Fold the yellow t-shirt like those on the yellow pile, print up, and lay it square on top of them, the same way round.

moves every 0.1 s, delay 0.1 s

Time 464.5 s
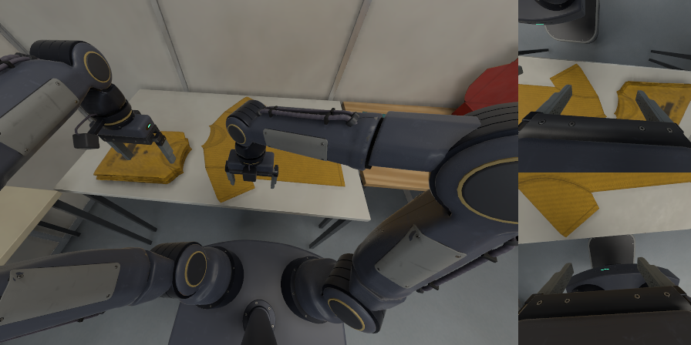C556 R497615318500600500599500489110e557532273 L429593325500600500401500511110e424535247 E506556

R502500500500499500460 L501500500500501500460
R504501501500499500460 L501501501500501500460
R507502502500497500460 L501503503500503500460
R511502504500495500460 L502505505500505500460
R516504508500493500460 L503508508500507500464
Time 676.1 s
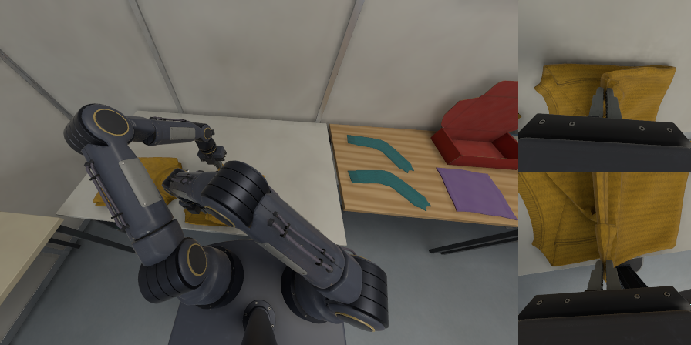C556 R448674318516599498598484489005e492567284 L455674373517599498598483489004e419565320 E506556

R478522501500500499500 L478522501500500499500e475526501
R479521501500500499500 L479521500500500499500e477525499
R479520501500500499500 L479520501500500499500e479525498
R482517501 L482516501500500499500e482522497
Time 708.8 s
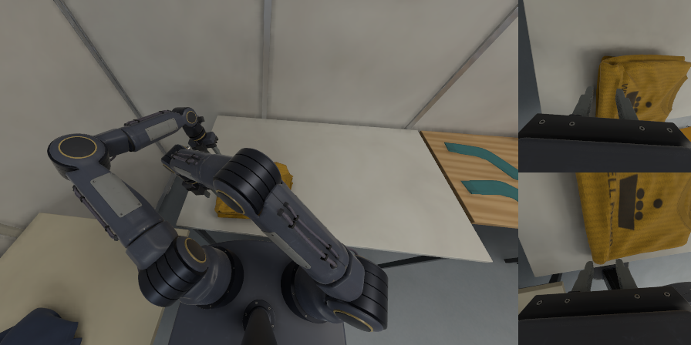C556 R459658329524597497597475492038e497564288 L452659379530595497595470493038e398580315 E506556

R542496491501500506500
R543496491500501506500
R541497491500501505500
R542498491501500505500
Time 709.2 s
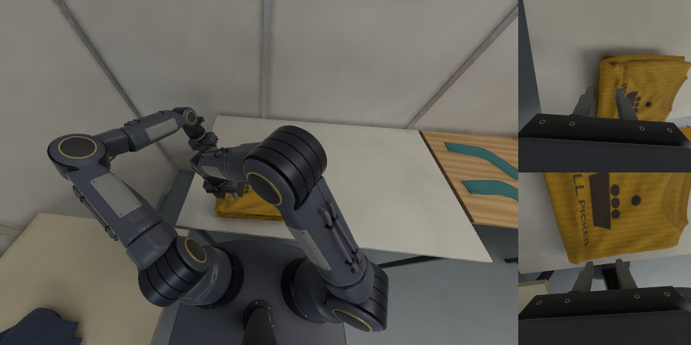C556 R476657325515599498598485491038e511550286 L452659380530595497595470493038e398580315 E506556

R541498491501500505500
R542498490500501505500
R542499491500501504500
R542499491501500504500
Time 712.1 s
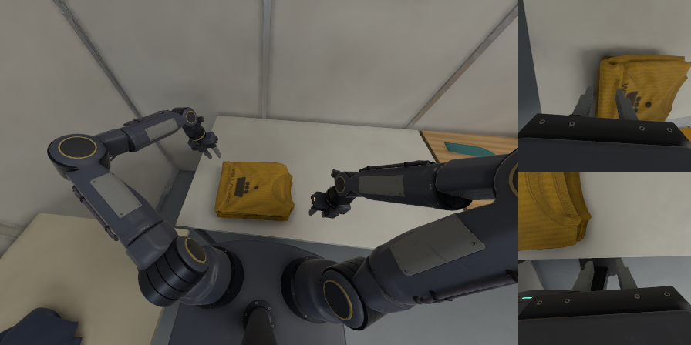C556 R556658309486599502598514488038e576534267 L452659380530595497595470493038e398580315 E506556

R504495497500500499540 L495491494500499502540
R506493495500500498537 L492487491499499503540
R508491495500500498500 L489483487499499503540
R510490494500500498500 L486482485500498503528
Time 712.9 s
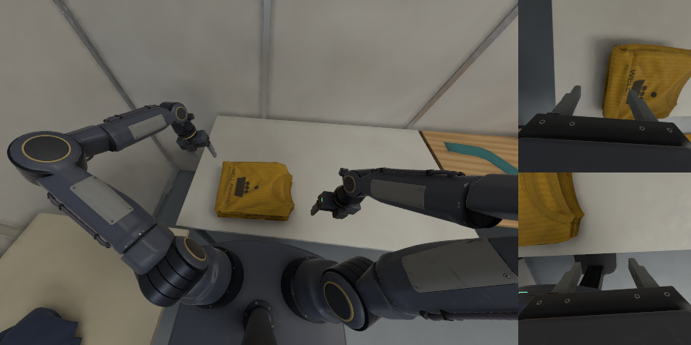C556 R561652306491600501599509488080e579533257 L443649371522598498598478498079e396569305 E506556

R513492495500500497500 L489491476499497504500
R513493496500500497500 L490493476500497504500
R512494497500500498500 L491495478500497503500
R510495497 L493496481499497502500
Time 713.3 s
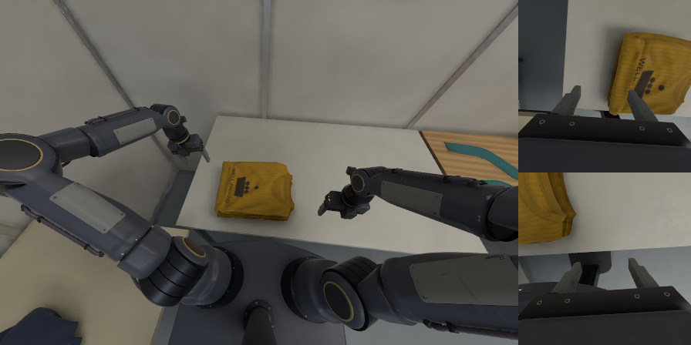C556 R567648304495600501599505488080e581533250 L438645361516599499599484502079e396561296 E506556

R507497498500500499500 L495498487
R504498498 L497498492500499501500
L499499496
hold
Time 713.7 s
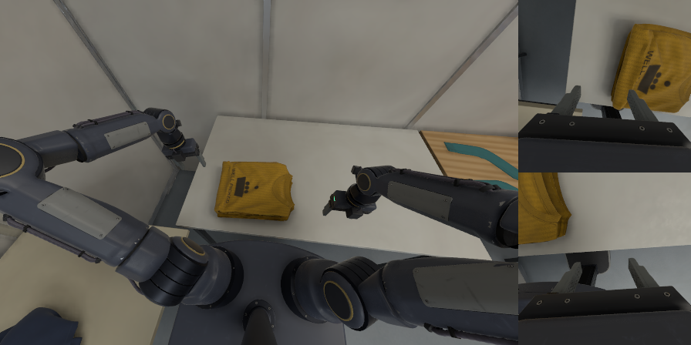C556 R570647304496600501599504488080e582533248 L436644356514599498599486505079e397557290 E506556

hold
hold
hold
hold
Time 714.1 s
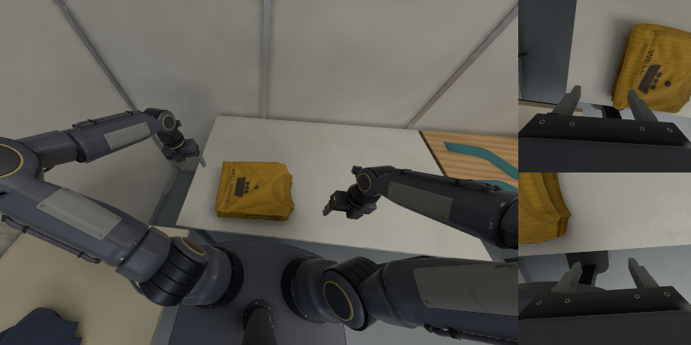C556 R570647304496600501599504488080e582533248 L436644355513599498599487505079e397557290 E506556

hold
hold
hold
hold
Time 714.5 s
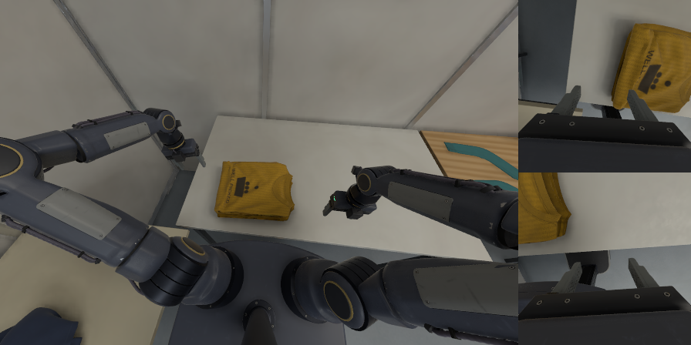C556 R570647304496600501599504488080e582533248 L436644355513599498599487505079e397557290 E506556

done
